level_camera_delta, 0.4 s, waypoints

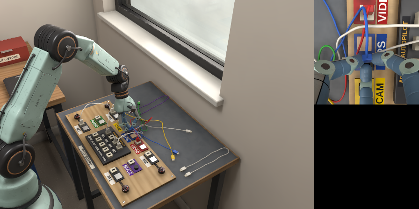R -123 884 980, 17 95 -27, -99 15 -8, 8, tips 0 -13 146, 15 7 146, -6 3 144. Base. Camera 934, 0 61 79, 100 0 0

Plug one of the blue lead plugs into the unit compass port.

R497500505506495509492t501505498i494497497m504499499 B500500500
